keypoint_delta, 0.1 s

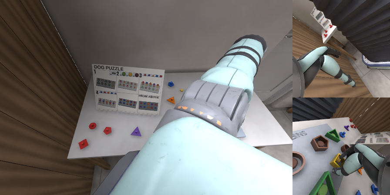R 316 661 372, 0 100 0, -99 0 -11, 22, tips 13 15 105, 13 63 105, 5 37 62. L -242 661 -310, 0 100 0, 5 0 -100, 81, tips 13 10 103, 18 -89 104, 3 -90 105. Base. Head -55 52. Camera 1475, 2 80 60, 100 -2 0

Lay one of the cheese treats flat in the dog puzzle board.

R499501503500500500500501500i500501500m500500499 L500500500 B500500500
